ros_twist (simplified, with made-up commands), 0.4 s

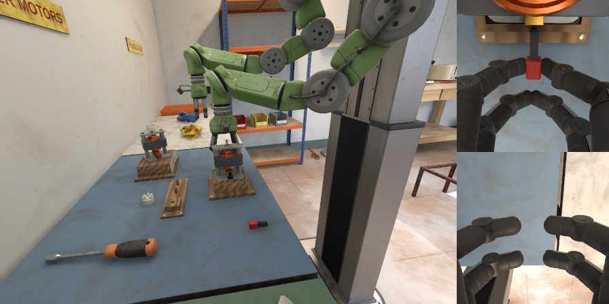R 453 -285 981, 0 0 -100, 1 -100 0, 18, tips 18 -17 131, 18 17 130, -18 17 131, -18 -17 131. L 380 -39 890, 1 1 -100, 100 -1 1, 7, tips 19 12 145, 18 -11 145, -18 -6 145, -18 3 145. Base. Camera 433 631 1174, -9 -92 -37, -99 12 -6

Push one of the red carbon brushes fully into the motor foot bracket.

right_twist: {linear: {x: 0.000, y: 0.000, z: 0.000}, angular: {x: 0.00, y: 0.00, z: 0.00}}
right_gripper: {position: 0.019}
right_thumb: {thumb_x: 0.000, thumb_y: 0.000, thumb_z: 0.000}
right_index: {index_x: 0.000, index_y: 0.000, index_z: 0.000}
right_middle: {middle_x: 0.000, middle_y: 0.000, middle_z: 0.000}
right_ring: {ring_x: 0.000, ring_y: 0.000, ring_z: 0.000}
left_twist: {linear: {x: -0.002, y: 0.023, z: 0.002}, angular: {x: 0.00, y: 0.00, z: 0.00}}
left_gripper: {position: 0.000}
left_thumb: {thumb_x: 0.000, thumb_y: 0.000, thumb_z: 0.000}
left_index: {index_x: 0.000, index_y: 0.000, index_z: 0.000}
left_middle: {middle_x: 0.000, middle_y: 0.000, middle_z: 0.000}
left_ring: {ring_x: 0.000, ring_y: 0.000, ring_z: 0.000}
cmd_vel: {linear: {x: 0.000, y: 0.000}, angular: {z: 0.000}}
